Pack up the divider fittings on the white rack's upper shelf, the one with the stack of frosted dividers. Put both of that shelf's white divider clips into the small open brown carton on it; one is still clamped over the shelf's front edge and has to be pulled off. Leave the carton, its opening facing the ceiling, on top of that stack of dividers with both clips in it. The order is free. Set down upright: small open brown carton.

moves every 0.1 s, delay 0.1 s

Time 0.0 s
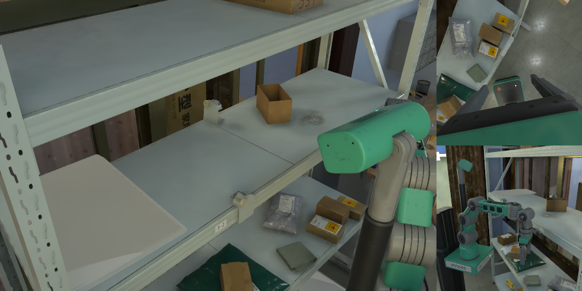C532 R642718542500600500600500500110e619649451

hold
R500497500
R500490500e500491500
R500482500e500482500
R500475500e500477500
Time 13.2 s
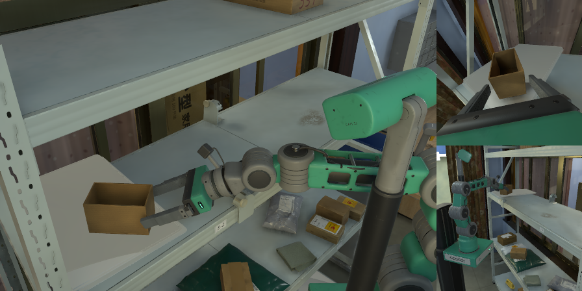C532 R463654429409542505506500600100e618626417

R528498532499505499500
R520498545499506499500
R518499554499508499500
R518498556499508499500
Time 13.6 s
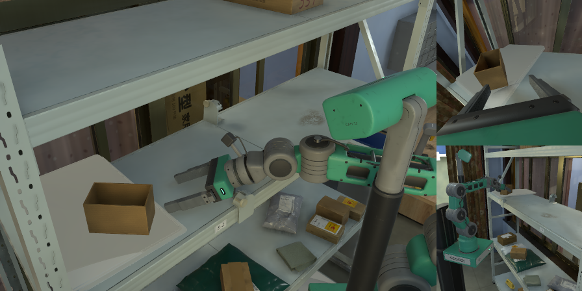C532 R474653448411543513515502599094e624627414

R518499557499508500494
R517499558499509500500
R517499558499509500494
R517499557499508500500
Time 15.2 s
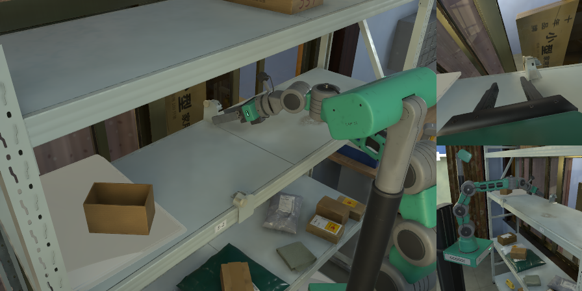C532 R502651540425547547556508582052e604626431

R513499539500506500500
R509499527500505500500
R505498513
hold
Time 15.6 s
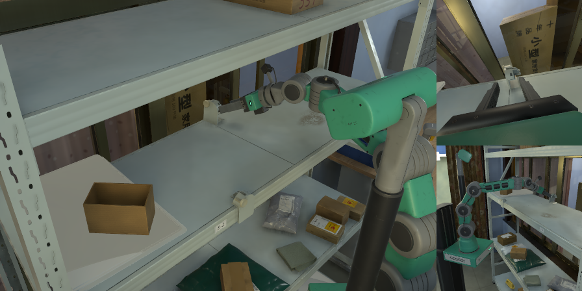C532 R505651549428547550560508579052e602627438

hold
hold
hold
R495502504
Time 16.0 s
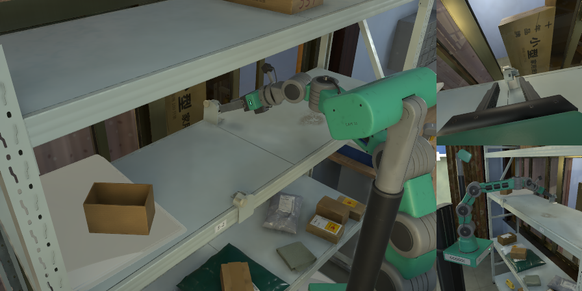C532 R505651549428547551561508579052e602627437

R489505507
R485508510
R484508511
R486506510
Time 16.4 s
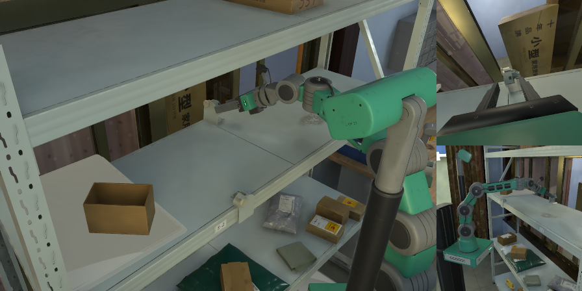C532 R500653553428547550561508579052e599629442

R489505508
R494503505
hold
hold
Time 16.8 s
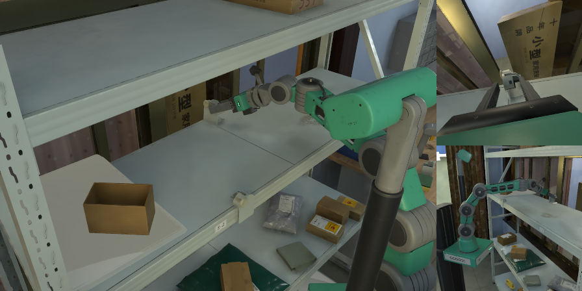C532 R497655555428547550561508579052e597630445

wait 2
R500500500500500500460
R500500500500500500460
R500500500500500500460
hold
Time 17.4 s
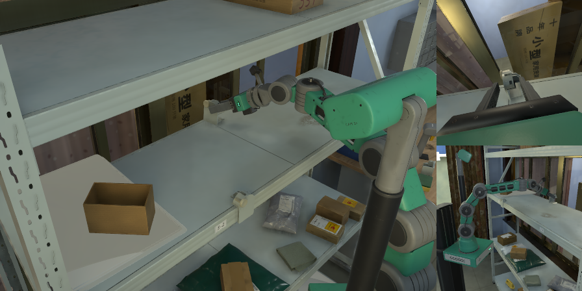C532 R497655555428547551561508579044e597630445

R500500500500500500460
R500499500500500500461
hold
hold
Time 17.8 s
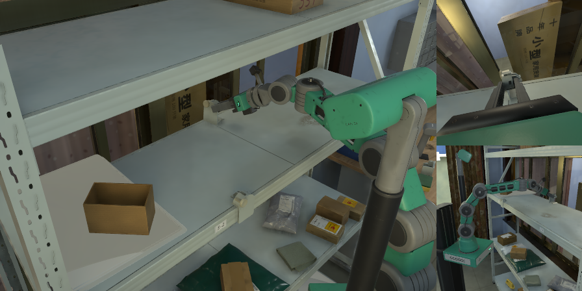C532 R497655555428547551561508579026e597630445

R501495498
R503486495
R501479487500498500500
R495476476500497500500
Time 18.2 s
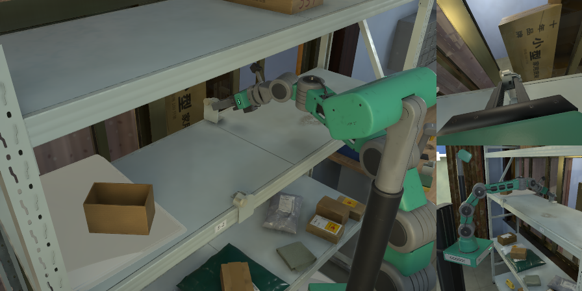C532 R497649552427547550559508580027e597629443

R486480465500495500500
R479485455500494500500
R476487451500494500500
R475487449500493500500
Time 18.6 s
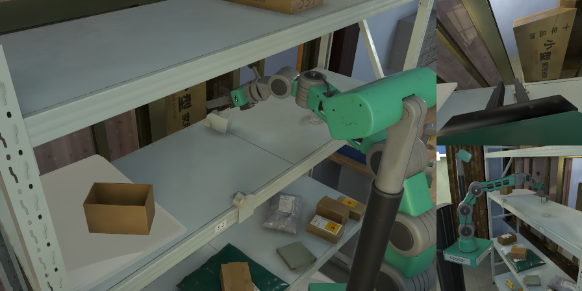C532 R489642533423546544553508584012e599627436

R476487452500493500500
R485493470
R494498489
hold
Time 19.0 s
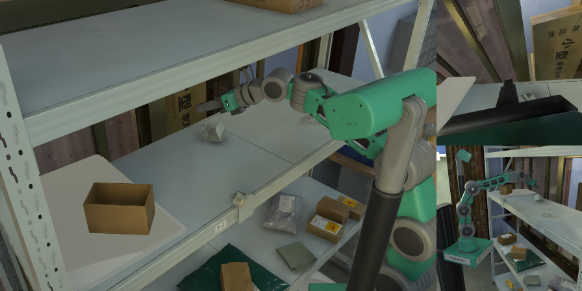C532 R484640523421547540549508587000e600626431

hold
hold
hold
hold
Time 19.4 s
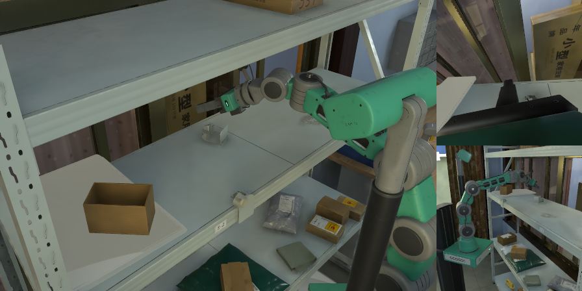C532 R484640523421547540549508587000e600626431

R507506502500500497519
R515512503500499493540
R520516504499498489500
R521518504498497485540
R519517504498496483540
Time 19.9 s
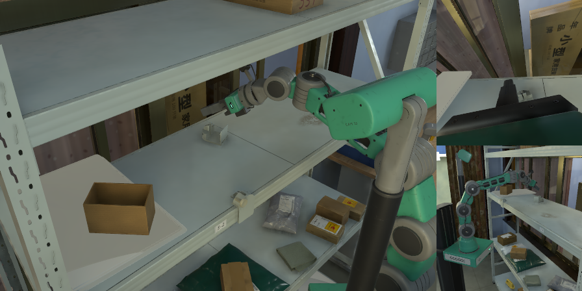C532 R491646524427557538548502588007e600626433

R517515504498496483540
R513510503498497487500
R509507501499498491500
hold
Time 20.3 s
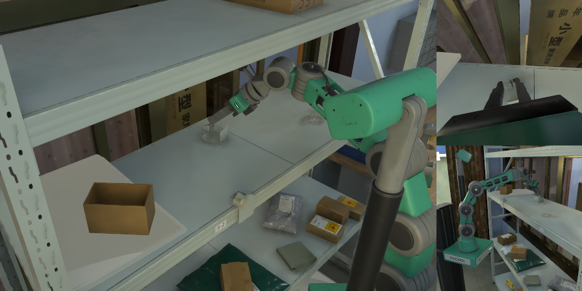C532 R496650526437570534544496590039e597627438

R502501500
hold
hold
hold
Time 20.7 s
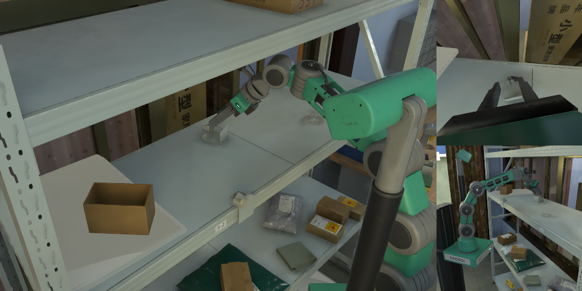C532 R497651526438571533543495590047e597627438

R496504502
R492509504
R488514506
R488514506
R490512505500500500500
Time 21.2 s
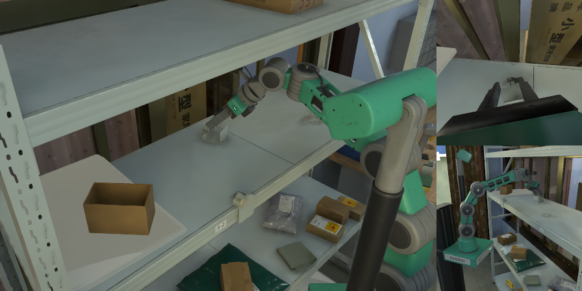C532 R492655528439572533543495590047e594628440

R492509505
R495506503
hold
hold
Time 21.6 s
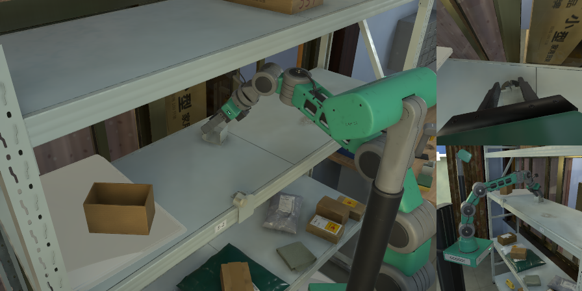C532 R490658529439572533543495590047e593629441

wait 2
R500500500500500500460
R501500500500500500460
R501500500500500500460
hold
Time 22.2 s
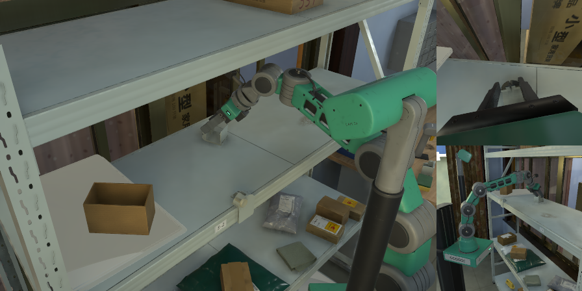C532 R490658529438571533543495590046e593629441

R500500500500500500460
R500500500500500500463
hold
R500500500
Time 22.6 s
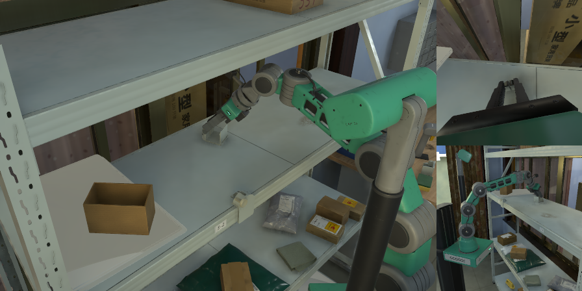C532 R490658529438571533543495590023e593629441

R501495498
R504486496500499500500
R505477486
R503473473501498502500
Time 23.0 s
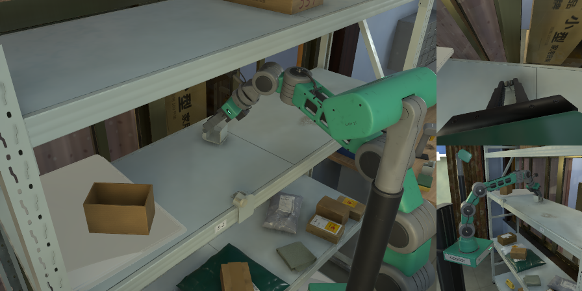C532 R491654528438571533542495590023e594628440

R500475459502497503500
R498479450502496504500
R497482445502495504500
R497483443502495504500
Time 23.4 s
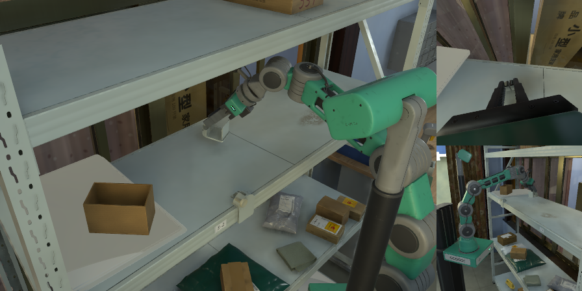C532 R491644508433567532538494592023e602624428

R498483444501494503500
R499482444501494503500
R500483444501494503500
R499483443501493503500
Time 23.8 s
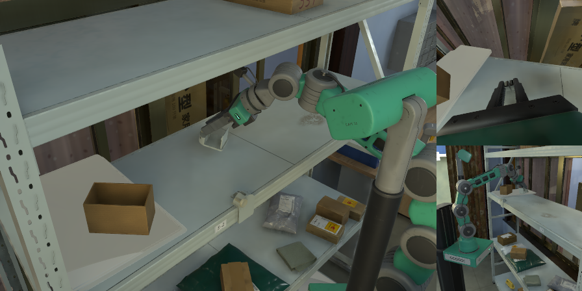C532 R490638488428563529532494594023e612623417

R497483443501493502500
R494484443500492502500
R491484443500492503500
R487485444501492503500
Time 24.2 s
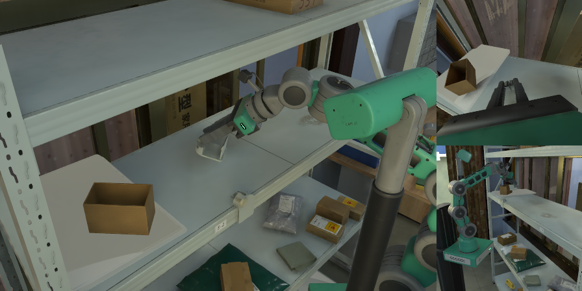C532 R489630462423559521522494597023e620624413

R480486447501492503500
R471488450501492503500
R462492455500493504500
R456494461501494504500
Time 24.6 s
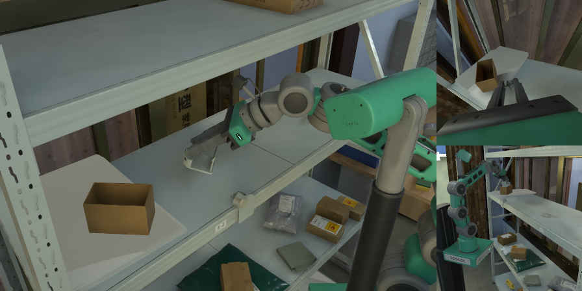C532 R480626444419557515513493599023e618624417

R451497470501495504500
R447500477501496504500
R445503484
R446504488500498503500
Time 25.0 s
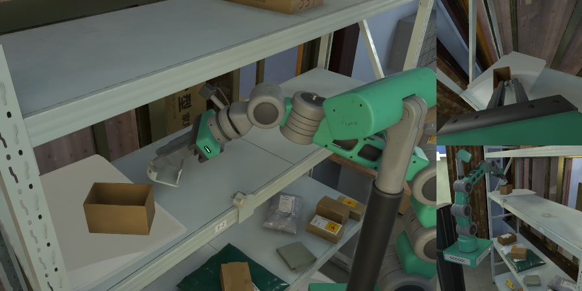C532 R460625432416553510507492599023e601624418

R454504492500499503500
R466503495500499503500
R481500498
R492499500
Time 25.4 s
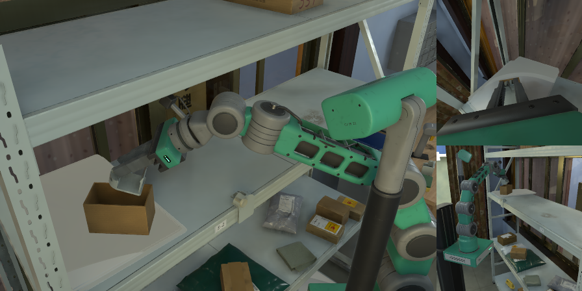C532 R443627428415551509506493600023e587627418

hold
hold
hold
R502506501500500499500
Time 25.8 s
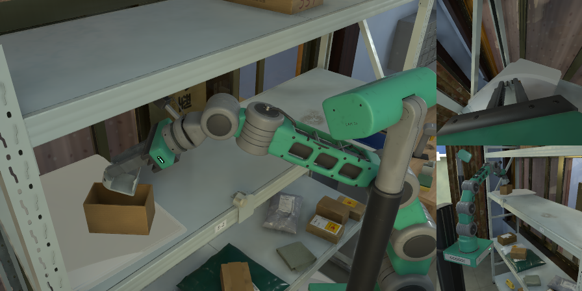C532 R442627428414551509506493600023e587627418

R504511501499501497500
R504517500499501494500
R503522500499500492500
R501526500500500490500
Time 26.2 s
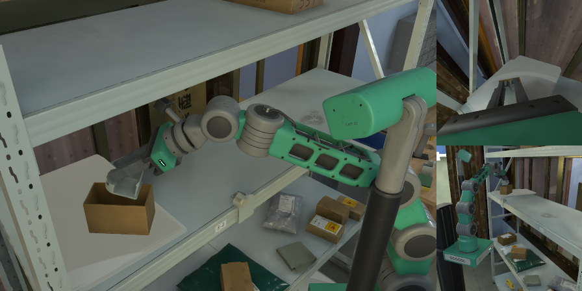C532 R443633428418557509506493600023e586627418

R502526500499500489500
R502525499499500489500
R502526500499500491500
R501527501500500494500
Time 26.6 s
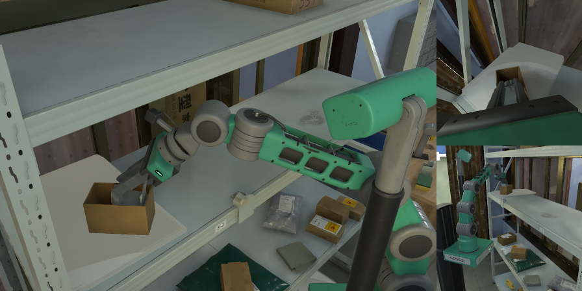C532 R444644428427568508505493600023e581629418

R501528500500500496500
R502524500500500497500
R502518500500500497510
R501509500500500498507
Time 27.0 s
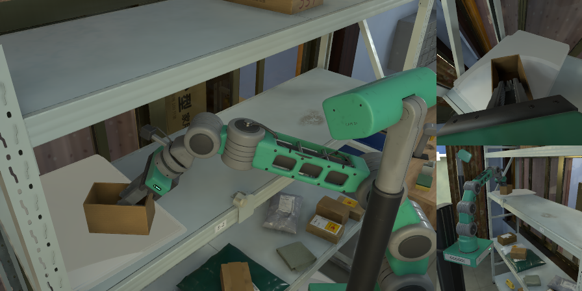C532 R444653428430571508505493600023e582629419

hold
R500500500
hold
hold
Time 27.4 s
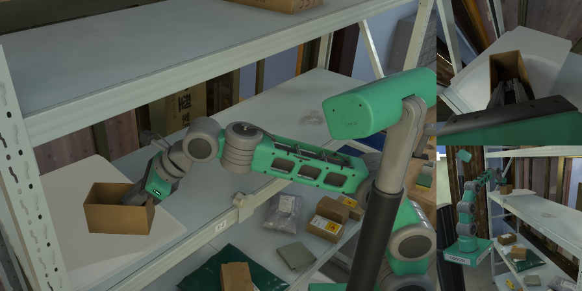C532 R444654428431572508505493600030e581629419

hold
hold
R504491500
R509481500
R515471499500500501500
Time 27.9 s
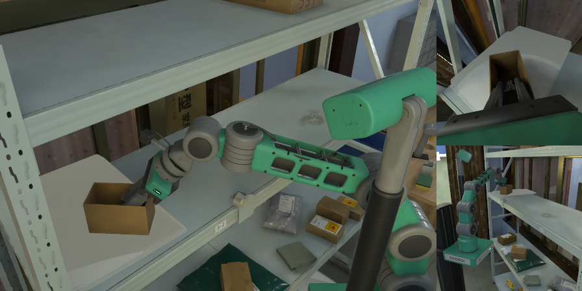C532 R445652428431572508505493600030e582629418

R520466499500500502500
R526469499501500505500
R533477500501501508506
R542490502501501507500
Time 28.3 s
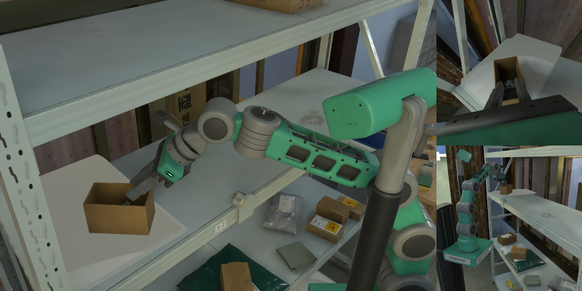C532 R456639428426567509506492600030e594625418

R549502504500502503512
R551510506500502500500
R552512506500502499516
R555512506499503498500
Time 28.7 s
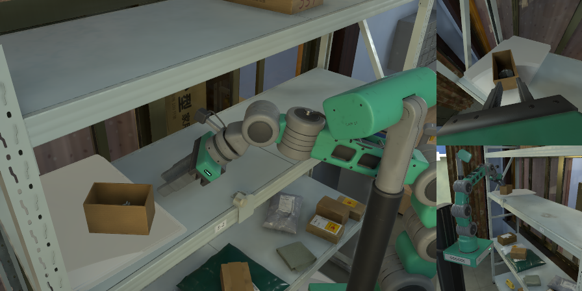C532 R473641430424564511508492599045e617624418

R555512507498504497506
R554513507498504496500
R554513508498505495507
R555514509497506494500
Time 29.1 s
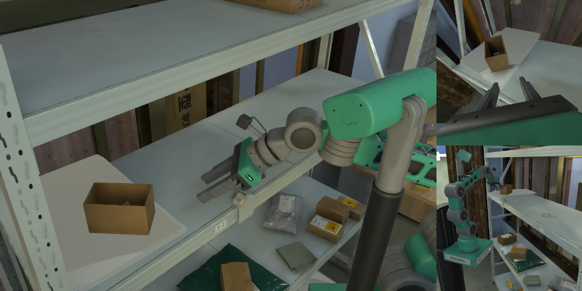C532 R498646433427566514514495599061e637628417

R554515510495507492508
R547515512493509489500
R539514513492510488505
R527514514491511486500
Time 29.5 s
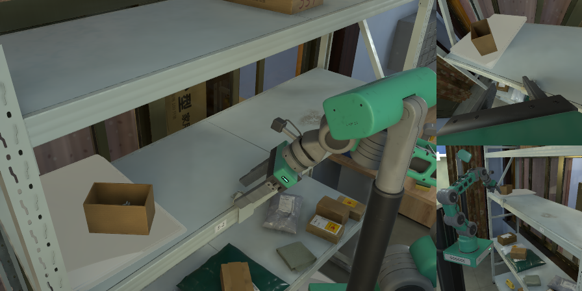C532 R517652438436576516524501597074e647633414

R517512514490511485503
R507510514490511485500
R501509514491511486500
R497507513492511486500
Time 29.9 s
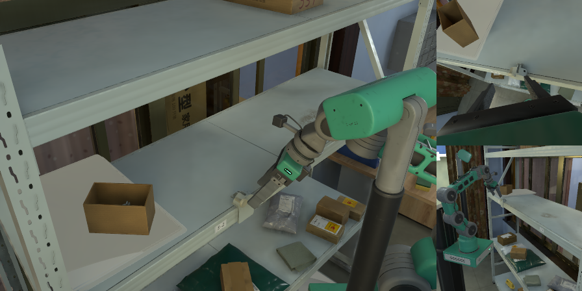C532 R522656442452587514538506592077e637629411

R496506512492511486500
R494504509493509488500
R493504507495507491500
R494503505496506493500
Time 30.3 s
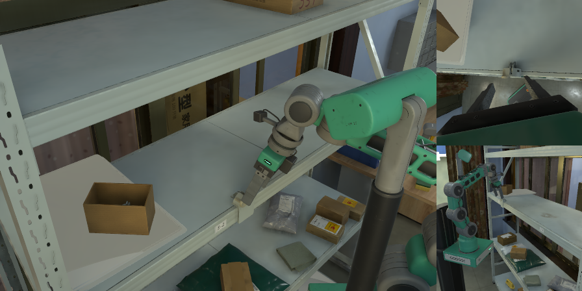C532 R520658446470595509551508586077e623624415

R495504507496507491500
R494504509496509488500
R492504510495510487500
R491504508494510487500
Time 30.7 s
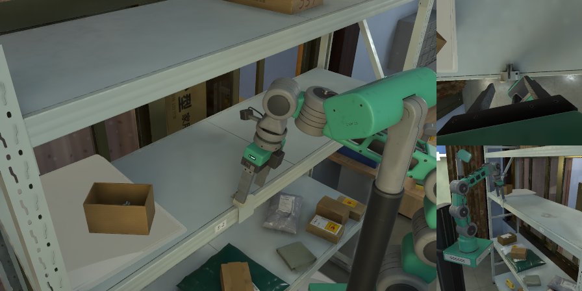C532 R518660449484599506561505579077e610623418

R492504505494509489500
R494502504496507492500
R497501503498504495500
Re493496503
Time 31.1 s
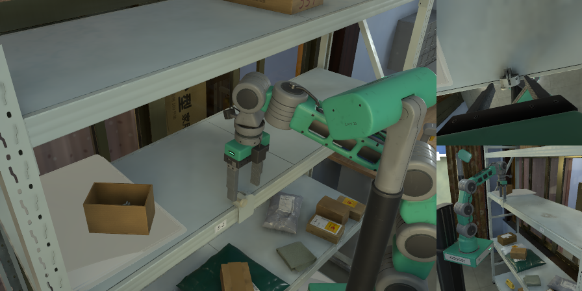C532 R515661451499600500570501571077e598624422

hold
Re501494500
hold
hold
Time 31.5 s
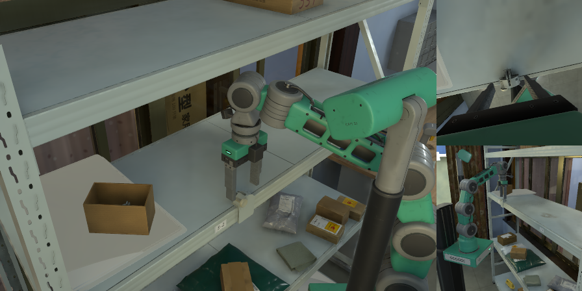C532 R514661451500600500571500571077e598622422

hold
R501500500
hold
R500501501500500500496
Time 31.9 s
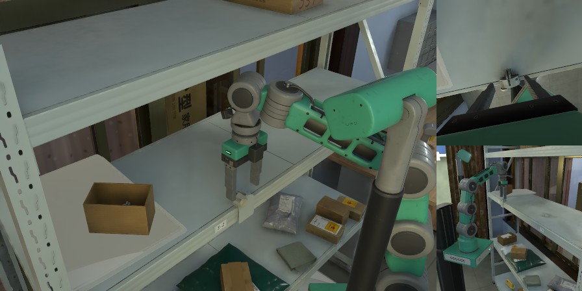C532 R515661451500600500571500571077e598622422

R499507501
R499515501500500500493
R498520501
R498518502
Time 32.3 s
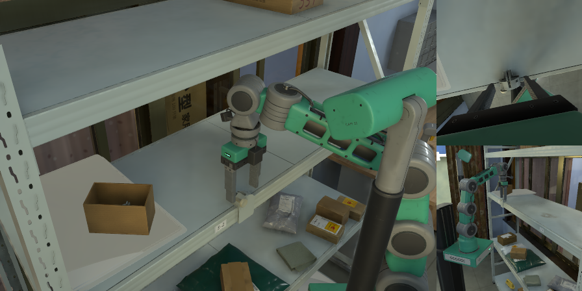C532 R514666452500600500571500571070e599622422

R499511501
hold
hold
R500501500500500500460
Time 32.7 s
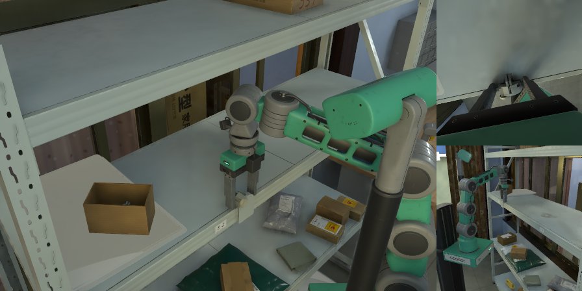C532 R514669452500600500571500571070e599622422

R500501500500500500460
R500501500500500500460
hold
R500501500500500500460
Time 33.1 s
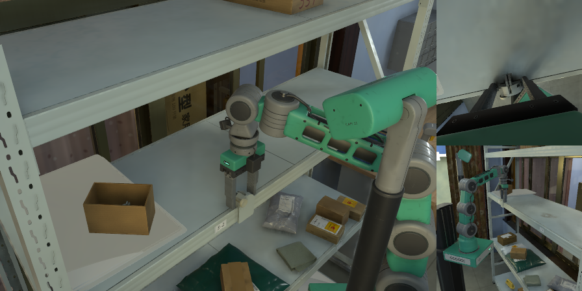C532 R514669452500600500571500571058e599622422

R500501500500500500490
R500501500500500500490
R502501501500502500490
R505501503500505500500
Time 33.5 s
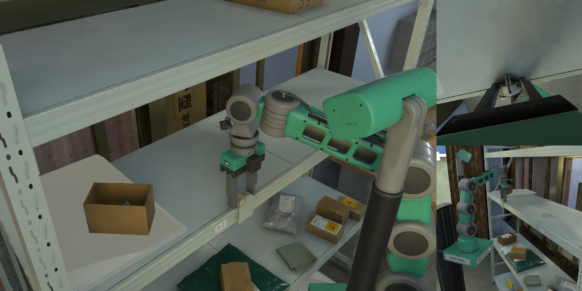C532 R514669452500600500571500570057e599622422

R507501504500507500500
R510501506500509500500
R513501507500511499500
R515501509500512499500
